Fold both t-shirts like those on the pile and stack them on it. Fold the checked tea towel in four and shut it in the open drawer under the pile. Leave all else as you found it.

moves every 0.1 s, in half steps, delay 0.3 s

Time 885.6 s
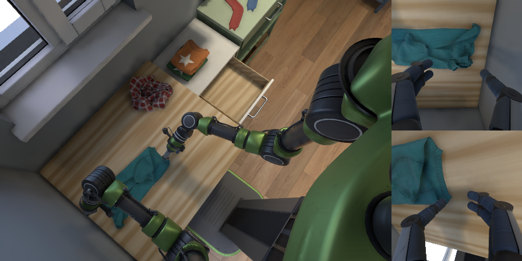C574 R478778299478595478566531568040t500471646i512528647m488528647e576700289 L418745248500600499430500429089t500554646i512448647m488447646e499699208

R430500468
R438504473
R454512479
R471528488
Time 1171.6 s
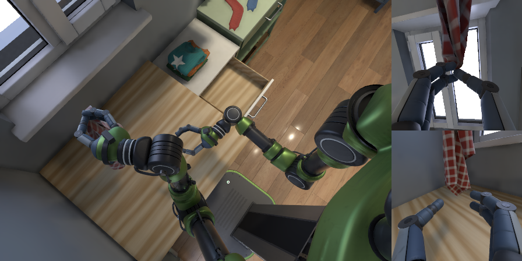C574 R490739304402514487487500599049t500466645i512533647m488532647e607725271 L434646297431526567428480434000t500502640i512491645m488498643e503713239

hold
R502498499
hold
hold
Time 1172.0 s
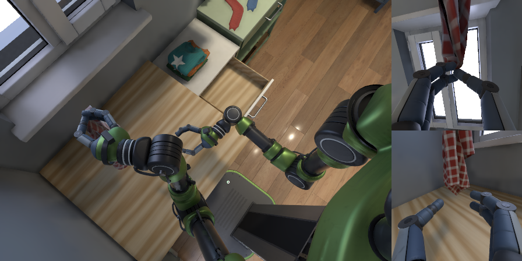C574 R490739304402514487487500599049t500466645i512533647m488532647e607725271 L434646297431526567428480434000t500502640i512491645m488498643e502713239

hold
hold
hold
hold
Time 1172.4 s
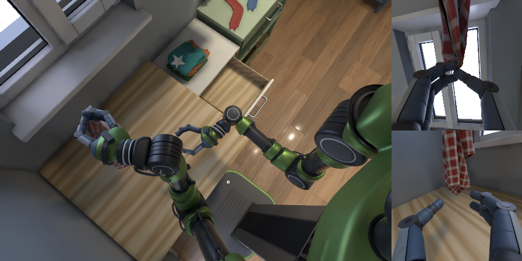C574 R490739304402514487487500599049t500466645i512533647m488532647e607725271 L434646297431526567428480434000t500502640i512491645m488498643e502713239

hold
hold
hold
hold
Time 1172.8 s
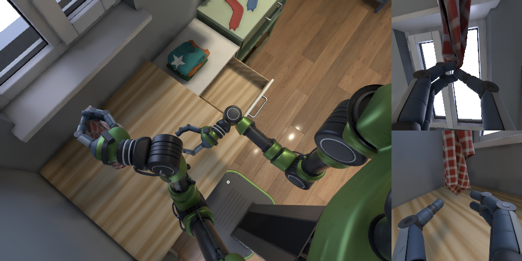C574 R491739304402514487487500599049t500466645i512533647m488532647e607725271 L434646297431526567428480434000t500502640i512491645m488498643e502713239

hold
R489502497501494502500t500496500i500504500m500504500
R475504494501488502500t500495500i500505500m500506500
R463504490499484503500t500495500 L502498499
R457504487498482501500
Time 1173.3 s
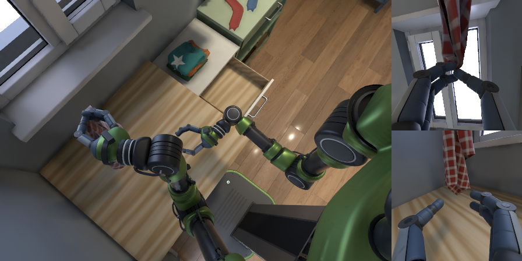C574 R491739304402514487487500599049t500466645i512533647m488532647e607725271 L434646297431526567428480434000t500502640i512491645m488498643e502713239

R452506488498480501500
R448506485501478502500
R447506486501478502500
R446506485499476503500
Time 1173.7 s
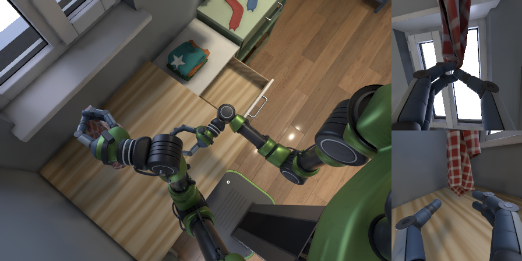C574 R486740303403513480480500598058t500462645i512537647m488537647e601726276 L434646297431526567428480434000t500502640i512491645m488498643e502713239

R446508485498476501500
R447508484498476501500
R449508487501478502500
R452506488501480502500
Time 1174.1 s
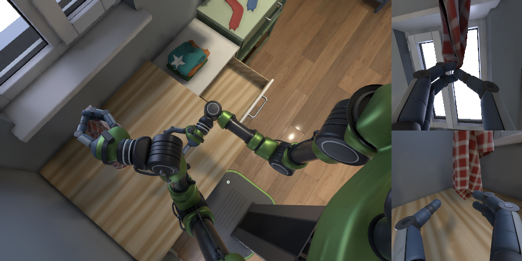C574 R476742301407512466466500594059t500461645i512538647m488538647e591727285 L434646297431526567428480434000t500502640i512491645m488498643e502713239

R458504489501482502500
R463504490500486500500
R478502490500490500500
R490500495
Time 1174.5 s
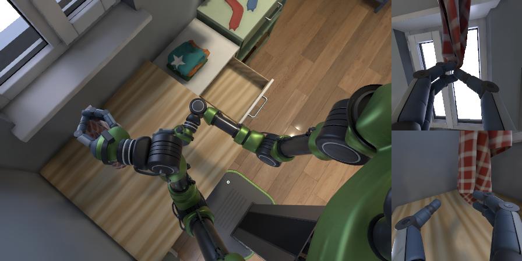C574 R466743298412510453453500588059t500461645i512538647m488538647e579725293 L434646297431526567428480434000t500502640i512491645m488498643e502713239

hold
hold
R495500503
R485500507
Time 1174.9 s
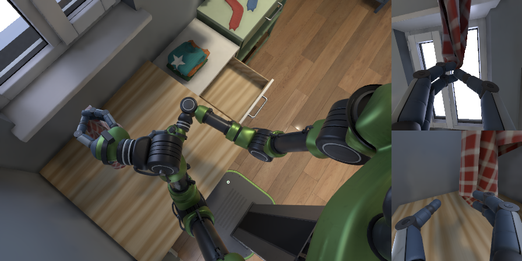C574 R461744297416510447447500585059t500461645i512538647m488538647e572723296 L434646297431526567428480434000t500502640i512491645m488498643e503713239

R478502509
R475502509
R474502507
R472502504498498501500
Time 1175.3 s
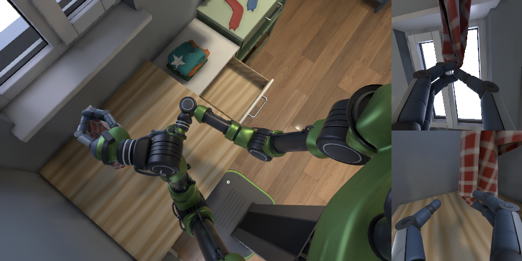C574 R460744297416510447447500585059t500461645i512538647m488538647e571723297 L434645297431526567428480434000t500502640i512491645m488498643e503713239

R471500502
R471500499
R470500497
R471502495
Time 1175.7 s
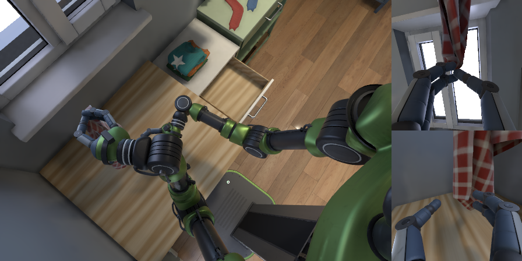C574 R455745299416510447447500585059t500461645i512538647m488538647e566721300 L434646297431526567428480434000t500502640i512491645m488498643e503713239

R470502493
R469502489
R469500484
R470500479
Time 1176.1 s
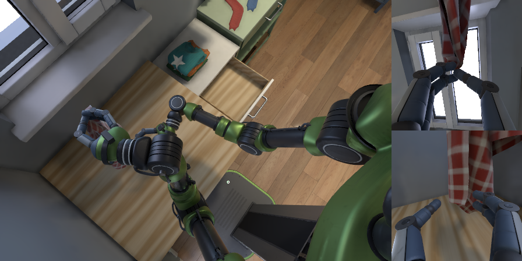C574 R450745299416509446446500584059t500461645i512538647m488538647e560719302 L434646297431526567428480434000t500502640i512491645m488498643e503713239

R475500475
R479500473
R484502475
R487500475
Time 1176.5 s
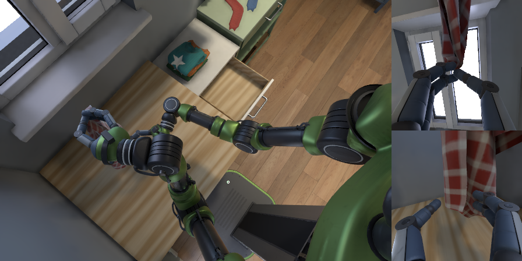C574 R444746297416509446446500584059t500461645i512538647m488538647e555716303 L434646297431526567428480434000t500502640i512491645m488498643e503713239

R488500477
R489498479
hold
hold
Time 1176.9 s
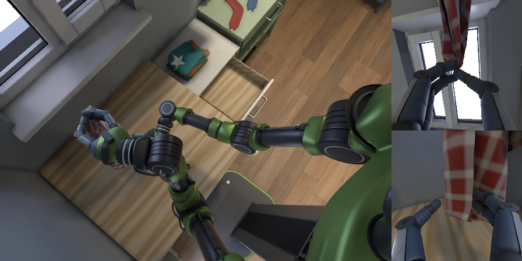C574 R441746292416509446446500584059t500461645i512538647m488538647e553716302 L434646297431526567428480434000t500502640i512491645m488498643e503713239

R502498496
hold
hold
hold
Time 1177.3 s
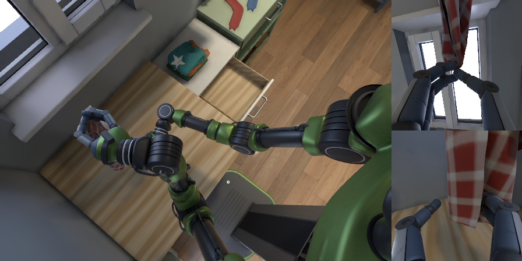C574 R439746290416509446446500584059t500461645i512538647m488538647e552715301 L434646297431526567428480434000t500502640i512491645m488498643e503713239

hold
hold
hold
hold
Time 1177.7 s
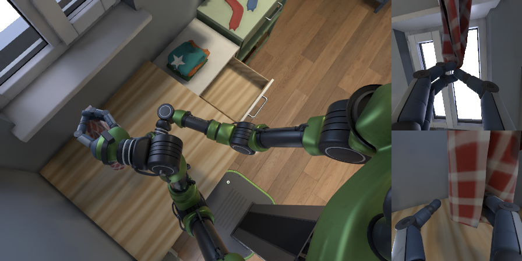C574 R439746290416509446446500584059t500461645i512538647m488538647e552715301 L434646297431526567428480434000t500502640i512491645m488498643e503713239

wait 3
L503498498496502505500
L503498498491502508500
R503500498 L503498498489504512500
L502498499487504513500
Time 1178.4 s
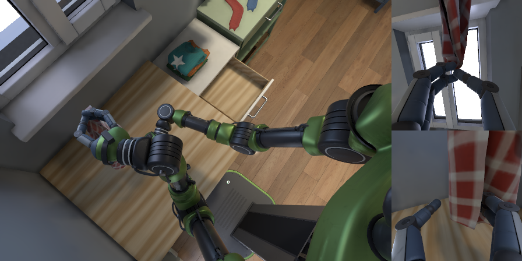C574 R439746290416509446446500584059t500461645i512538647m488538647e552715301 L434646297431526567428480434000t500502640i512491645m488498643e503713239

L502498499485506514500
R502498496 L501498497483506515500
R504498495499498503500 L502498496485506517500
L502500496483506518500
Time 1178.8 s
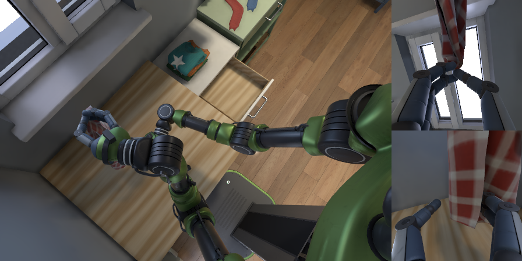C574 R439746290416509446446500584059t500461645i512538647m488538647e552715301 L434646297431526567428472436000t500502640i512491645m488498643e503714238

R505500497 L503500498483506518500
L502498499483508518500
R504500495 L503498501483508518500
L502498499483508518500
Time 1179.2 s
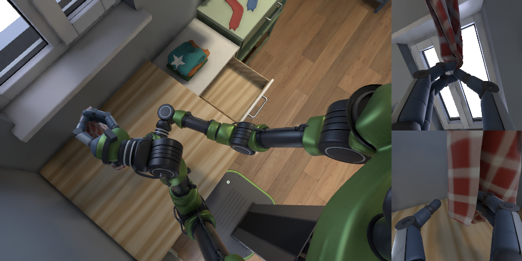C574 R440746289416508446446500584059t500461645i512538647m488538647e552715301 L434646296431526567429459443000t500502640i512491645m488498643e504716235

L503498498482506516500
R503498498 L503498498482506516500
R505500497 L503498498483506515500
L502500499486506516500
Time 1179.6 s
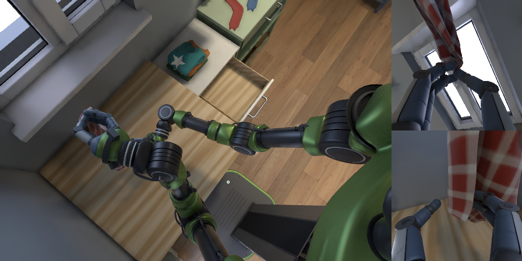C574 R440746289416508446446500584059t500461645i512538647m488538647e553716301 L434646297431526568432446451000t500502640i512491645m488498643e505717233

L502498499488504515500
L502498499489504512500
R503498498
hold
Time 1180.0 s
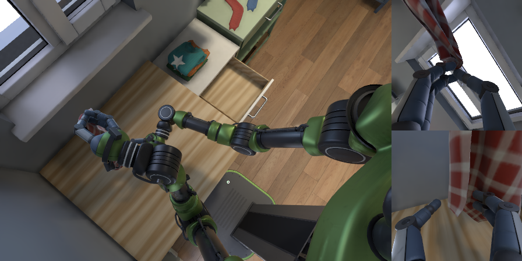C574 R440746288416508446446500584059t500461645i512538647m488538647e553716300 L434646297431526567436435460000t500502640i512491645m488498643e505718230

hold
hold
hold
hold
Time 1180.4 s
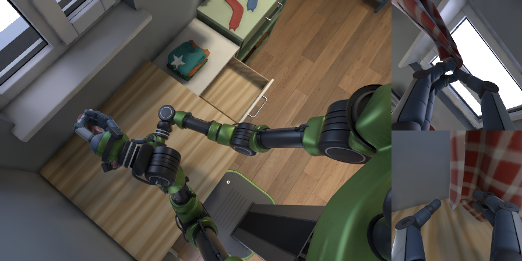C574 R440746288416508446446500584059t500461645i512538647m488538647e553716300 L434646297431526567439430464000t500502640i512491645m488498643e506719229

L503498498
hold
hold
hold
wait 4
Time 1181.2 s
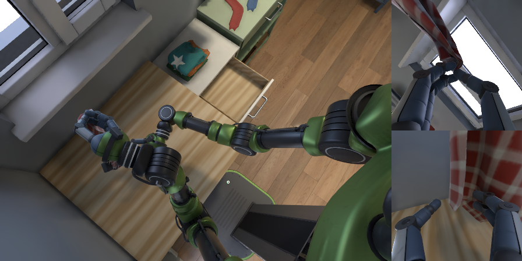C574 R440746288416508446446500584059t500461645i512538647m488538647e553716300 L434645297431526567439430464000t500502640i512491645m488498643e506719229

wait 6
R497500499t500503500i500496500m500496500
R494500499t500512500i500488500m500488500
R492498498t500507499i500495499m500495499
R492498498t500502500i500498500m500497500
R492498498t500502500i500499500m500498500
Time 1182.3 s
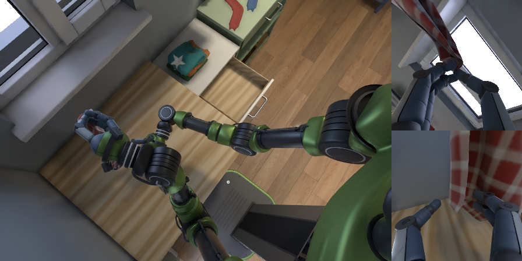C574 R440747288416508446446500584059t500461645i512537647m488538647e553716300 L434645297431526567439430464000t500502640i512491645m488498643e506719229

R492500498t500511497i500490498m500490498
R493500497t500503500i500497500m500497500
R493498497t500504499i500497499m500497499
R494498494t500511497i500491498m500491498
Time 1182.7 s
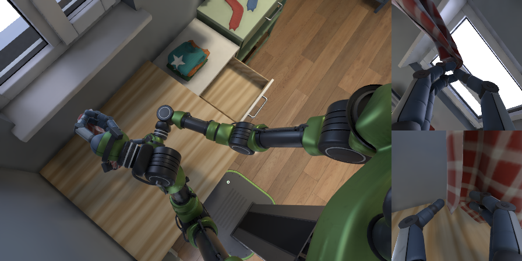C574 R438747288416508446446500584046t500468645i512531647m488531647e551715301 L434646297431526567439430464000t500502640i512491645m488498643e506719229

R494498494t500522492i500483495m500482495
R496498493t500524491i500481494m500480494
R496498493t500518493i500484495m500484495
R497500492t500511497i500488497m500489497
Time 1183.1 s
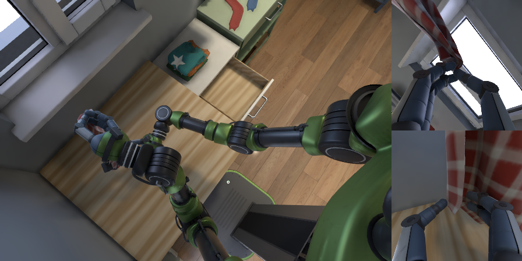C574 R437747288416508446446500584032t500475644i512525646m488525646e550714301 L434645297431526567439430464000t500502640i512491645m488498643e506719229

R496500490t500507499i500491499m500492499
R497500492t500507498i500491498m500491498
R499498494t500508498i500491498
R500498496t500505499i500493498m500493498
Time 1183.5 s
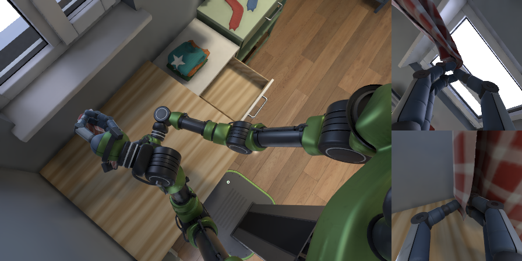C574 R436747287416508446446500584000t500497637i512508641m488507641e549713301 L434646297431526567439430464000t500502640i512491645m488498643e506719229

Rt500503500i500495499m500496499
Rt500500502i500497500m500498501
Rt500501501i500496499m500497500
Rt500509496i500489496m500490496
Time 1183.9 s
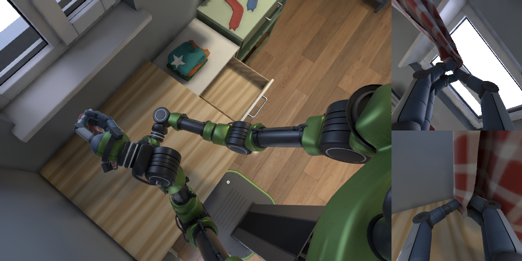C574 R435747286416508446446500584000t500497639i512507643m488506643e548713301 L434646296431526567439430464000t500502640i512491645m488498643e506719229

Rt500514492i500485493m500485493
Rt500515492i500485493
Ri500485493
hold
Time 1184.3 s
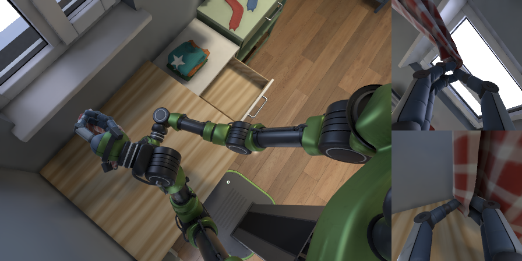C574 R435747286416508446446500584000t500496641i512507645m488506644e548713301 L434646297431526567439430464000t500502640i512491645m488498643e506719229

Rm500486493
L504498500498500501500
hold
hold
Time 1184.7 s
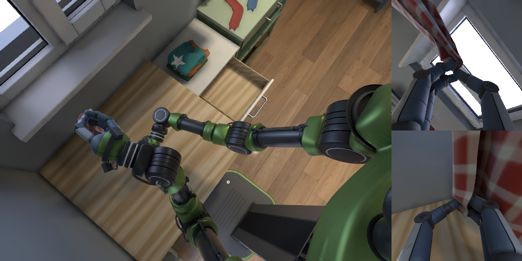C574 R435747286416508446446500584000t500497641i512506644m488505644e548713301 L434646297431526567439430464000t500502640i512491645m488498643e506719229

hold
hold
hold
hold
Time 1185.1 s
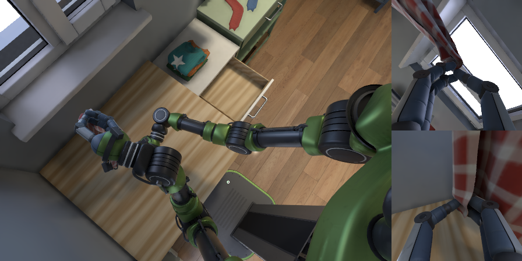C574 R435747286416508446446500584000t500497641i512506644m488505644e548713301 L435646297431526567439429465000t500502640i512491645m488498643e506719229

hold
hold
hold
R503498501 L501500497502500499500
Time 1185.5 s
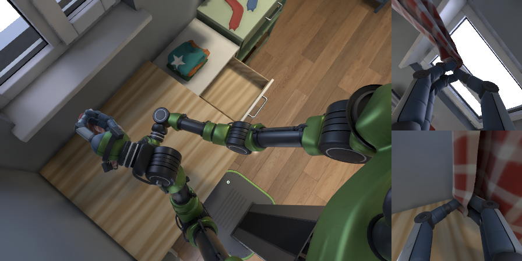C574 R435747286416508446446500584000t500497641i512506644m488505644e548713301 L435645297431526567439429465000t500502640i512491645m488498643e506719229

R506498510503504501500 L498500497505498497500
R510496520507506503500 L495500496510496494500
R515496528509508504500 L492500495515496490500
R515492531511508503500 L490502495516494488500
R516492533511510503500 L490504495518494487500
R515492535511510503500 L488504496519492486500
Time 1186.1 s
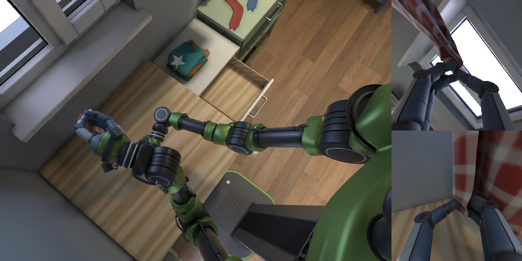C574 R436747287415509447447498585000t500497641i512506644m488505644e550714301 L434646296431526567438431462000t500502640i512491645m488498643e506719229

R516492537512510504500 L487504494519492486500
R517490539512510504500 L487504494518492484500
R516488540514512503500t500515492 L486504492520492483500
R517488539514512503500 L486506492522492482500
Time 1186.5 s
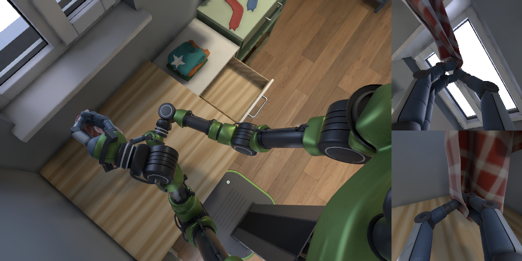C574 R438746293413511453452492587000t500497641i512506644m488505644e555717300 L432647296430524567434441453000t500502640i512491645m488498643e505718230

R517488539514512503500m500485493 L486506492523492483500
R517488542515512505500i500485493 L484506493523492483500
R517486542515514505500 L484508493523492483500
R518484543515514505500t500515491 L483508492523492481500
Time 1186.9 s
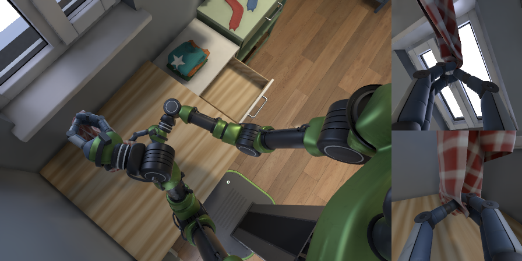C574 R441744300409513459458484589000t500497641i512506644m488505644e560719300 L429648295429523567431454443000t500502640i512491645m488498643e503717231

R517484542514514503500 L483508492523492481500
R517482542517512504500 L483508492525490480500
R517482542518512503500 L481510493523490481500
R518480543522512501500 L480510491523492481500
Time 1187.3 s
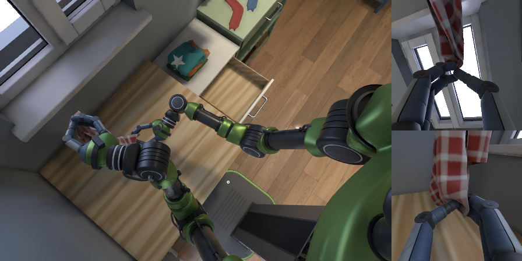C574 R443742308406514468465475590000t500497641i512506645m488505645e564721299 L426649294429522567430470435000t500502640i512491645m488498643e502717232

R516478544521514499500i500485492 L480512491523492481500
R516476544522514498500 L481512488524492482500
R517474542522514498500 L481512488524492482500
R517470542523512500500 L479514489523494481500
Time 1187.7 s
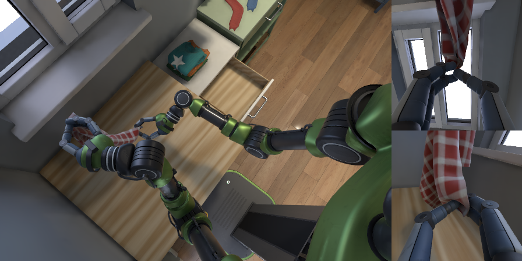C574 R446740316404515476472465589000t500497641i512506645m488505645e568722299 L422651293428521566431489428000t500502640i512491645m488498643e500716233

R516470544523512500500 L478516488523494481500
R516468544523514500500 L477516486523494481500
R515468543523514500500 L478516488523492481500
R516466540523514500500 L478518488523492481500
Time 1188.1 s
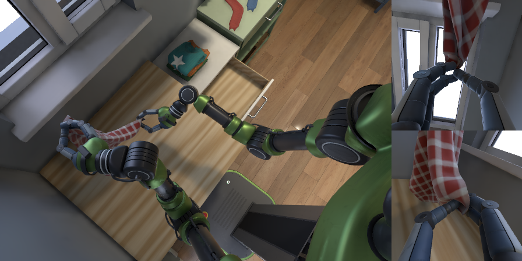C574 R449735324403519487479453586000t500497641i512506644m488505644e571723298 L418653291427519566434507425000t500502640i512491645m488498643e498715232

R514464541523514500500 L478520488523492481500
R513466539522512498500 L479518489524494482500
R509474525516508499500 L486512492516496488500
R505486511
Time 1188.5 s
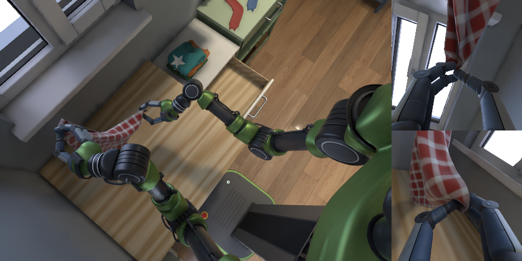C574 R451730332402521497485442580000t500497641i512506644m488505644e573723298 L414657290426519565440526424000t500502640i512491645m488498643e495715231

hold
hold
hold
hold
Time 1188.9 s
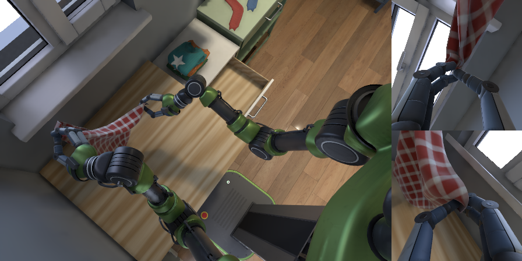C574 R453726338402521505489434574000t500497641i512506644m488504644e573723298 L411659288426518565445538426000t500502640i512491645m488498643e494715230

R505486511507506500500 L494506494510498494500
R508474524516510499500 L486514492518494487500
R509464532521512499500 L480520491523494481500
R509464532522512498500 L481522493523492481500
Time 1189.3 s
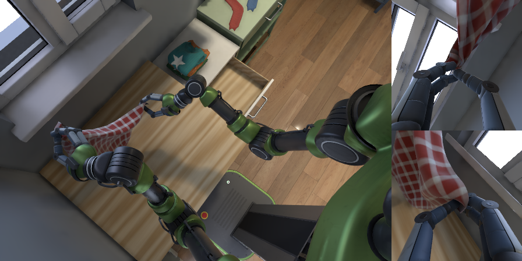C574 R453726338402521505489434574000t500497641i512506644m488504644e573723298 L411659288426518565445538426000t500502640i512491645m488498643e494715230

R507462533523512495500 L481522493523494481500
R506462532524514492500 L482520495523492481500
R505460530522514491500 L483520496523494481500
R506460529521512489500 L483520499522492482500
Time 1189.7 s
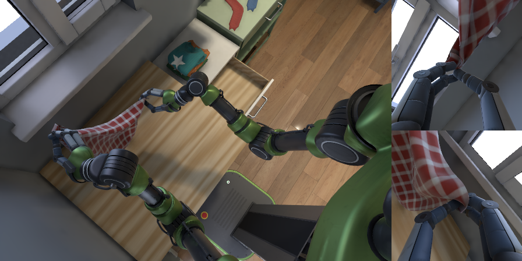C574 R454721343403521513493426567000t500497641i512506644m488504644e573723298 L408662287426518564451552430000t500502640i512491645m488498643e492714229

R505460527521512489500 L485522498521494480500
R504458528521512489500i500485493 L485520498519492481500
R503460527520512490500 L485520498519492481500
R503458527520512490500 L486520500519492481500
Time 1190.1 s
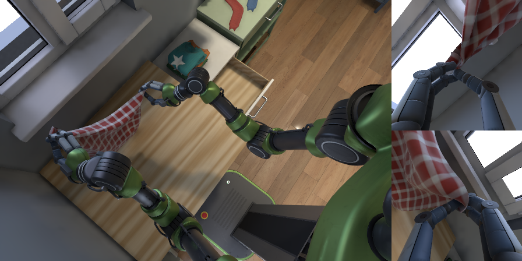C574 R455715349406524523493418557000t500497641i512506644m488504644e570722300 L404666287425517564461566436000t500502640i512491645m488498643e491714228

R502458525520512490500 L487522501519494481500
R503458524520512490500 L487522501517494482500
R502458522520510490500 L486522500517494482500
R501460521518510491500 L486522500517494482500
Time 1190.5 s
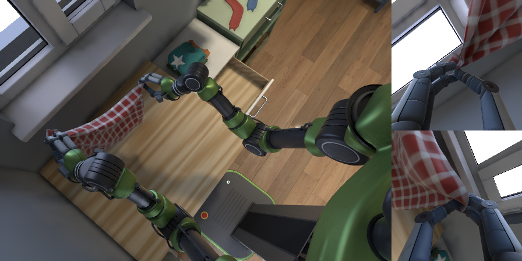C574 R455708354409527533491412547000t500497641i512505645m488504644e566721302 L401670287424519562473577443000t500502640i512491645m488498643e489714227

R500460519518510491500 L488522500515494483500
R500460519518510491500 L489520502515494483500
R500460519518510491500 L489520502515494483500
R499462517516510492500 L489520502515494483500
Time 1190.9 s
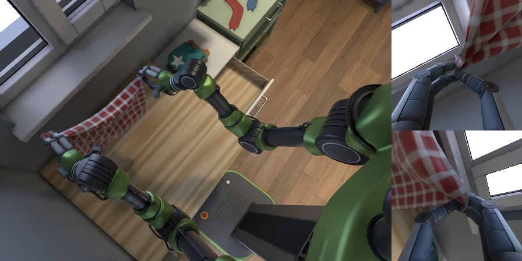C574 R455701358413528542489408537000t500497641i512505645m488504644e561719304 L398675287424521561484585451000t500502640i512491645m488498643e487713227

R498464515516510492500 L491520501515496486500
R498464515515508493500 L492520503513496487500
R500464514514508492500 L492518503513496487500
R499466513514508492500 L492516503513496487500
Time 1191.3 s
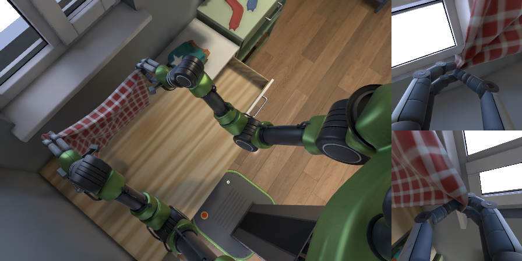C574 R455694362418527550485405528000t500497641i512505645m488504644e556716305 L396679288424523560495591459000t500502640i512491645m488498643e486713226

R499468510513508494500 L492516503511496488500
R498470508513506494500 L495514503510496489500
R501480506 L497508502507496493500
R502488503 L500504500504498495500
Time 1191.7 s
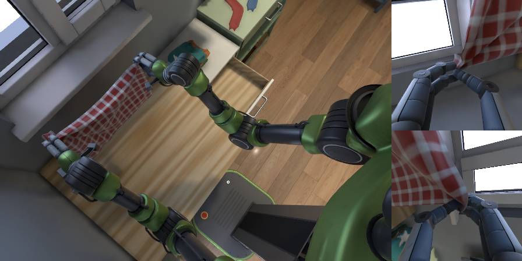C574 R455688365422527556482404521000t500497641i512505645m488504644e552714306 L394682289424524560503594466000t500502640i512491645m488498643e485713225

R503496501
R502498499500502500500
hold
hold
